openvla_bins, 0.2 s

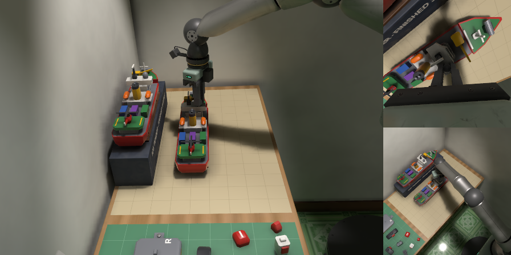R 25 -89 1095, 5 83 56, 49 -50 71, 16. Camera 649, -6 -83 -55

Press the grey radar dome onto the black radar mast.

129 132 130 128 128 128 15
